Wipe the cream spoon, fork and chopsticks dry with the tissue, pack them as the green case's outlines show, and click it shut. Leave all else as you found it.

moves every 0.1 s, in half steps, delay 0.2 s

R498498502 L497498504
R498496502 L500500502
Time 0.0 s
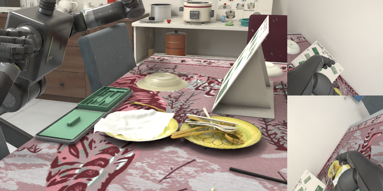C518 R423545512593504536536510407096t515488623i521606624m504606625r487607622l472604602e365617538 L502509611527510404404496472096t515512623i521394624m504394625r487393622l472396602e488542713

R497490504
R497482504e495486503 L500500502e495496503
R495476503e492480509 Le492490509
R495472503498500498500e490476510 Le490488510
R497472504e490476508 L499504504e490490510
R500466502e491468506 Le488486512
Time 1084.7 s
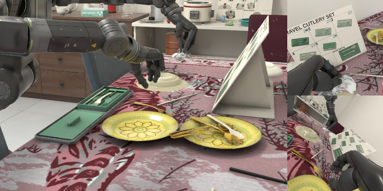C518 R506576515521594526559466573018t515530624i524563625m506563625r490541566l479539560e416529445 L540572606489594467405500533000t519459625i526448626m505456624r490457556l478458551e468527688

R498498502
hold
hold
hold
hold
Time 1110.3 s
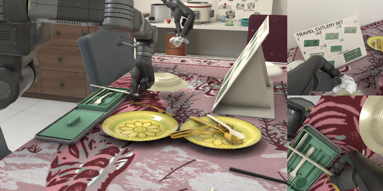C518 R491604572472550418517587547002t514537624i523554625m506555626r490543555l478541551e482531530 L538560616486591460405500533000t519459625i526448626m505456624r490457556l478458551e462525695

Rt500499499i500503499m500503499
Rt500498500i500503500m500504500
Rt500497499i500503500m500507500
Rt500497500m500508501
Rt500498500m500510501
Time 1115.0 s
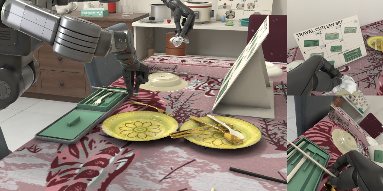C518 R491603571501600500538500592004t515536625i524555626m507554626r490541566l479539560e463538475 L538560616486591460405500533000t519459625i526448626m505456624r490457556l478458551e462525695

Ri498493497r500500497
Rt501517494i498491497m499490496r500500497l501501497
hold
Rr500500497
Rr500500497l500500498
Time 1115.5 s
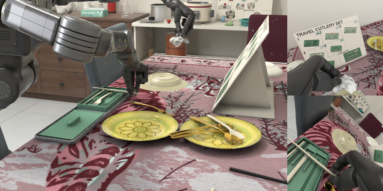C518 R491603571501600500538500593001t515538624i523555625m505553626r490541561l479540555e463538474 L538560616486591460405500533000t519459625i526448626m505456624r490457556l478458551e462525695

hold
R498498500496500501500m500492495r500501497l500500498
R499498504484500507500
R501496506474500512500
R501496506467500512500i499492497r499501499l500501499e544466559
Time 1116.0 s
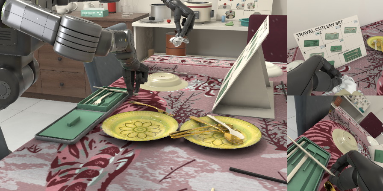C518 R491603571499600495538505592001t515538624i523555625m506553625r490541557l479540552e465537477 L538560616486591460405500533000t519459625i526448626m505456624r490457556l478458551e462525695

R499498504465500512500
R501498504465500512500
R499500504467500514500
R501498504467500514500
R499500504467500512500
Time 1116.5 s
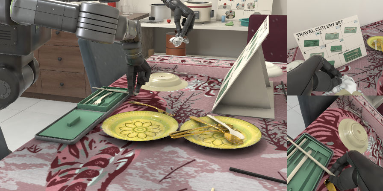C518 R491602572487593465535537586001t515538624i523555625m506554625r490542556l478541551e475530492 L538560616486591460405500533000t519459625i526448626m505456624r490457556l478458551e462525695

R501500504465500512500
R499502504465500512500
R499502504467500512500
R499502504467500512500
R502502502467500512500
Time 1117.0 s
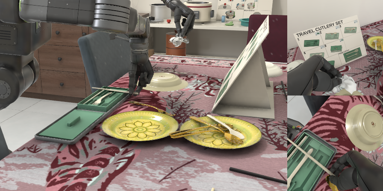C518 R491603572476576439529565570001t515538624i523555625m506554625r490542556l478541551e481528510 L538560616486591460405500533000t519459625i526448626m505456624r490457556l478458551e462525695

R500504502467500514500
R500504502467500512500e503506574
R498504502472500511500
R500502502
R500504500496500501500 L498496498
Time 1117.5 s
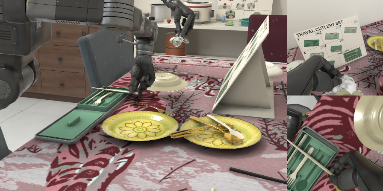C518 R491603572468552421520586548001t515538624i523555625m506554625r490542556l478541551e483530529 L538560616486591460405500533000t519459625i526448626m505456624r490457556l478458551e462525695

R498504498
R498504500e499512504
Re498512502
hold
hold
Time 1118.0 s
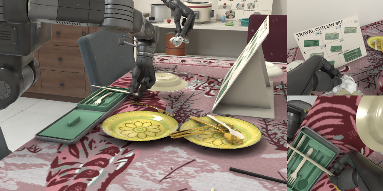C518 R492604573467550420519587546001t514538624i523554625m506554626r490542556l478541551e482532530 L538560616486591460405500533000t519459625i526448626m505456624r490457556l478458551e462525694

hold
R498500498
hold
hold
hold
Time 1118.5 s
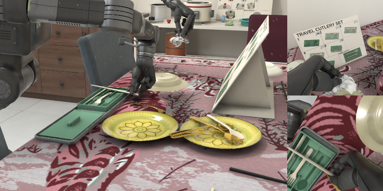C518 R492604573468550420519587546001t514537624i523553625m506554626r490542556l478541551e482532530 L538560616486591460405500533000t519459625i526448626m505456624r490457556l478458551e462525694

hold
Rt501510497i499497499m500495498
Rt500501500i500499500m500499500
Rt500499500i500501500m500501500
Rt500499500i500502500m500502500
Rt500499500i500503500
Rt500498500i500503500m500504500
Rt501497499i500504500m500507499r500500502l500499502
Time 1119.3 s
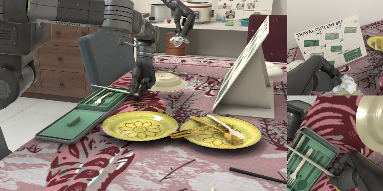C518 R492604573468550420520586546005t514535625i523555625m506555626r490542556l478541551e482532530 L538560616486591460405500533000t519459625i526448626m505456624r490457556l478458551e462525694

Rt501497499i500504500m500509500r500499504l500499503
Rt501499499m500510500
Rm501511502r500499506l501499505
Rt500501500m501512502
Rm501512503r500499505l501499504
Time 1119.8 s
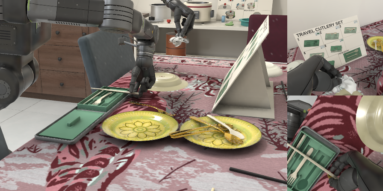C518 R491604572468551420520586546011t515532624i523560625m506555623r490541560l478540554e482532529 L538560616487591460405500533000t519459625i526448626m505456624r490457556l478458551e462525694

Rm501513503r500500502
Rm501513503r500500502
Rm501514503l500500501
Rm501514503
hold
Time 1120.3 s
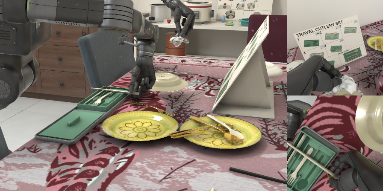C518 R492603572468551420520586547012t515533624i523560625m506558624r490540566l479539559e482531529 L538560616486591460405500533000t519459625i526448626m505456624r490457556l478458551e462525694

Rm501514503
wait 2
Rm500514502
R498504502500500500500t500497500i501503500m500518502
R500500500513500496500
R500496498524502492500m500519502
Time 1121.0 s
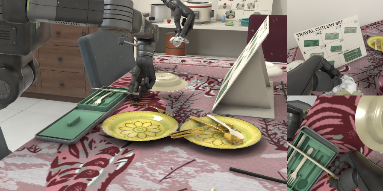C518 R492603572468552421521586547013t515532624i523561625m506560625r490540566l478539560e482531529 L538560616486591460405500533000t519459625i526448626m505456624r490457556l478458551e462525694

R499494496531502487500i500501500
R497494495533502488500
R497496495533500488500
R497496495533500486500m501507502
R495496493533500486500m501503502
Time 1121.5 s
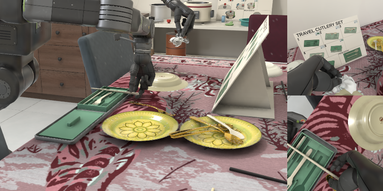C518 R492603572474573437529568567023t514530624i524563625m506573626r490540566l478539560e481530513 L538560616486591460405500533000t519459625i526448626m505456624r490457556l478458551e462525694

R495494493533500486500m501498501e482502430
R495494493533500486500m500491499
R497494493533500486500m499489498
R497496493535500488500m499491498
R495498493535500488500m500495499
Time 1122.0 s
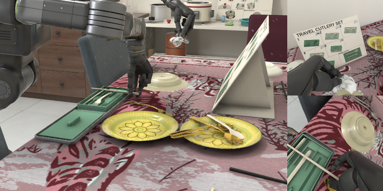C518 R492603572485591462537541584022t514530624i524563625m507569626r490540566l478539560e476531495 L538560616486591460405500533000t519459625i526448626m505456624r490457556l478458551e462525695

R496496491533500486500
R496498491533500486500m500499500
R495498493533500486500
R495498493531500487500
R497498495518500491500
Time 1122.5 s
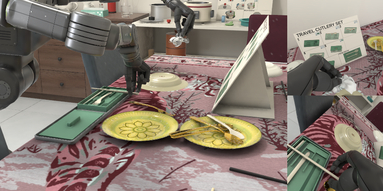C518 R491603572497600491540509591019t514530624i524563625m506564626r490540566l478539560e466538479 L538560616486591460405500533000t519459625i526448626m505456624r490457556l478458551e462525695

R498500498507500497500
hold
hold
hold
hold
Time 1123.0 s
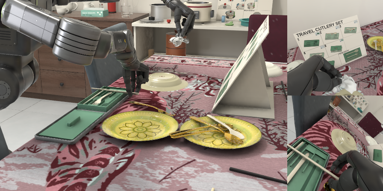C518 R491603572501600500540500592019t514530624i524563625m506564626r490540566l478539560e463540475 L538560616486591460405500533000t519459625i526448626m505456624r490457556l478458551e462525695

Rt501501500i500498500m500497500
Rt501504500i500496500m500495500
Ri500495500m500494500
Rt500504500i500495500m500494500
Rt500504500i500495500m500494500
Ri500495500m500494499
Rt500504500i500495500m500494499
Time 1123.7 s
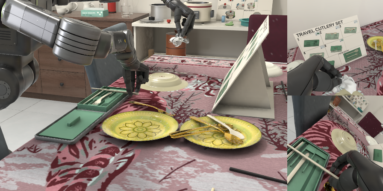C518 R491603572501600500540500592009t515534624i524558625m506557626r490540566l478539560e463540475 L538560616486591460405500533000t519459625i526448626m505456624r490457556l478458551e462525695

Rt500499500i500495500
Rt500505498i499498499m500498499r500500499
Rt501513496i498496498m499496498r500500497l501501498
Rt502520493i498495497m499494496
Rt502517494i498494497m499493496r500500497l501501497
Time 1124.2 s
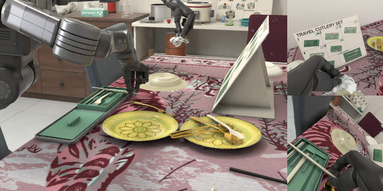C518 R491603572501600500540500592003t515535624i524553626m506553625r490540566l478539560e463540475 L538560616486591460405500533000t519459625i526448626m505456624r490457556l478458551e462525695

Ri498491496m500491495r500500497l501500497
hold
Ri499491497r500500497l500500498
Rr500500497l500500498
R498494500
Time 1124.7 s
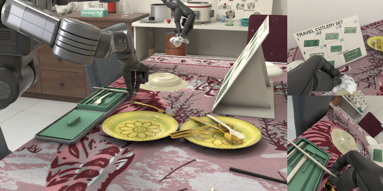C518 R491603572501600500540500592001t516537624i523554625m507553625r490540561l479539555e463540475 L538560616486591460405500533000t519459625i526448626m505456624r490457556l478458551e462525695

R498486500t501516494i498492497r500501497l500501498e504486499
R500476498
R507472495
R516468491r500501499l500501498
R526466488
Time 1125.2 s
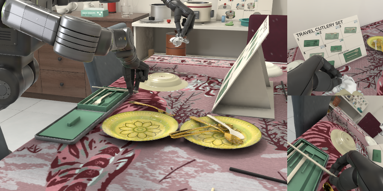C518 R492600571501600500540500592001t516537624i524554625m508553625r490541557l478541553e464537474 L538560616486591460405500533000t519459625i526448626m505456624r490457556l478458551e462525695

R535468486500506500500
R546474482500516500500r500501499
R551484479500528500500
R557490476498534498500
R559494476498538498500
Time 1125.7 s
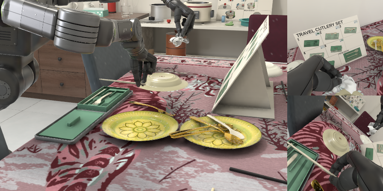C518 R501593568501600499547500588001t516537624i524554625m508553625r490542556l478541551e463533473 L538560616486591460405500533000t519459625i526448626m505456624r490457556l478458551e462525695

R559496476498538498500e506496509
R559496476498538498500
R559496476498538498500
R557500478498538498500
R557502478498538498500
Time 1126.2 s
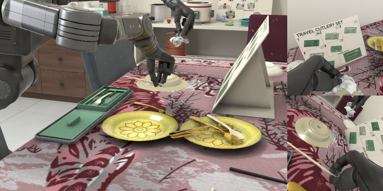C518 R517592561501600498574501568001t516537624i524554625m508553625r490542556l478541551e465533476 L538560616486591460405500533000t519459625i526448626m505456624r490457556l478458551e462525695

R554508479498534498500
R546518482498522498500
R538526482
R533534484
R524532488e504510509
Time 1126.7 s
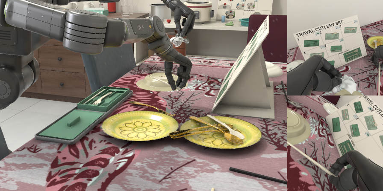C518 R531595556502600496589500545001t516537624i524554625m508553625r490542556l478541551e468536480 L538560616486591460405500533000t519459625i526448626m505456624r490457556l478458551e462525695

R511518494
hold
hold
hold
hold
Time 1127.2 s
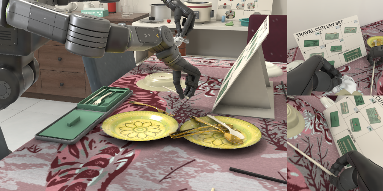C518 R536600554502600496589500546001t516537624i524554625m508553625r490542556l478541551e468537481 L538560616486591460405500533000t519459625i526448626m505456624r490457556l478458551e462525695

hold
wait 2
R500510500500498500500
R502524502500494500500
R502526502500494500500
R502522502500496500500
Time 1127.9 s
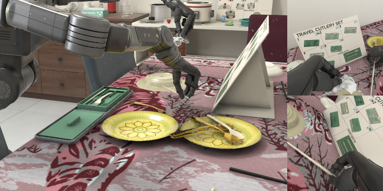C518 R536602554502600496589500546001t516537624i524554625m508553625r490542556l478541551e468538482 L538560616486591460405500533000t519459625i526448626m505456624r490457556l478458551e462525695

R500516502
R498512500
hold
hold
hold
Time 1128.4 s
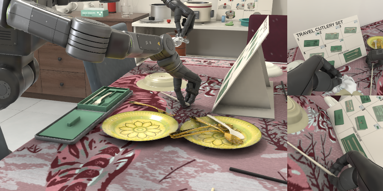C518 R536607555502600496587500549001t516537624i524554625m508553625r490542556l478541551e468541483 L538560616486591460405500533000t519459625i526448626m505456624r490457556l478458551e462525695

Rt501508498i499496499m499495498
Rt501500500i500499500m500499500
Rt500499500i500501500m500501500
Rt500499500i500502500m500502500
Rt500499499i500503499m500503499
Rt500498500i500503500m500503500
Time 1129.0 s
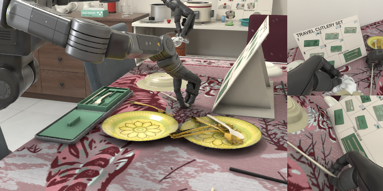C518 R536607555502600496587500549004t516535624i524555626m508554626r490542556l478541551e468541483 L538560616486591460405500533000t519459625i526448626m505456624r490457556l478458551e462525695

Rt499494500i500508500m500508500r500500503l500499503
Rt499495500m499507500r500499504
Rt499498500r500497504l501498506
Rr500498505l501499504
Rr500500504l500500502
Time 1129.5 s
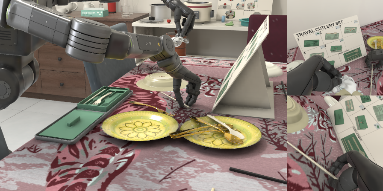C518 R536607555502600496587500549017t515530624i524562625m507562625r490542559l478540553e468541483 L538560616486591460405500533000t519459625i526448626m505456624r490457556l478458551e462525695

Rr500500504l500500502
hold
Rr500500502
Rl500500502
R498496500
